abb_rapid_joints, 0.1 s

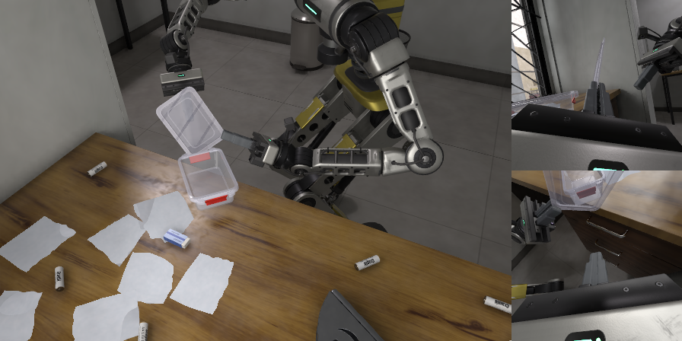R joints 88 20 -100 83 -58 37 -44, 489 95 397, 3 77 -64, 100 -4 0, 0. L joints -21 39 -14 117 47 33 135, 421 229 413, 86 -26 43, -9 -92 -38, 2. Torso joints 228. Camera 573 1011 1007, -20 -72 -67, -95 30 -3
T_ROB_R: MoveAbsJ [88.2,20.4,-99.9,83.0,-57.6,36.6,-44.2], vmax, fine, tool0;
T_ROB_R: g_MoveTo 0.0;
T_ROB_L: MoveAbsJ [-21.1,39.1,-14.1,117.4,46.7,33.2,135.2], vmax, fine, tool0;
T_ROB_L: g_MoveTo 2.4;
Set_torso [228.3];

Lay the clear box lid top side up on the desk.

T_ROB_R: MoveAbsJ [88.2,20.3,-99.9,82.8,-57.5,36.7,-44.3], vmax, fine, tool0;
T_ROB_L: MoveAbsJ [-21.1,37.5,-14.4,118.7,49.2,32.5,136.9], vmax, fine, tool0;
T_ROB_L: g_MoveTo 0.5;
